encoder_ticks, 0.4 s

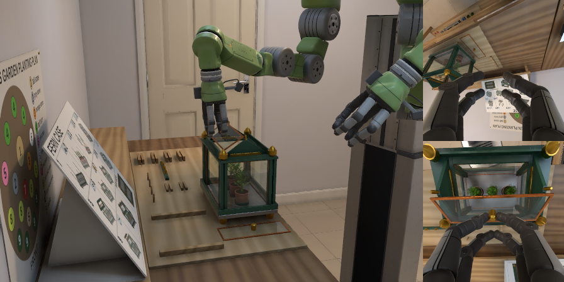R joints -15 27 63 20 121 150 60, 589 -53 248, -7 2 -100, 27 96 0, 9, tips 18 -14 146, 18 11 147, -18 6 145, -18 -5 145. L joints 41 -13 80 62 108 -152 -83, 500 353 325, 50 -41 -77, 64 77 0, 32, tips 19 24 146, 18 -24 146, -18 -24 146, -18 24 147. Torso joints 839. Base. Camera 1164 967 550, -46 -84 -27, -88 48 -1
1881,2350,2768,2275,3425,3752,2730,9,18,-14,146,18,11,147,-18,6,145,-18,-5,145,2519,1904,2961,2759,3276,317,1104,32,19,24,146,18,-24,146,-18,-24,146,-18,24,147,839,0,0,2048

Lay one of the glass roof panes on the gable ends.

1887,2372,2748,2261,3430,3757,2728,0,18,-2,141,18,-6,139,-18,-8,139,-18,9,139,2518,1904,2960,2759,3276,318,1104,32,18,24,146,18,-24,147,-18,-24,147,-18,24,147,839,0,0,2048
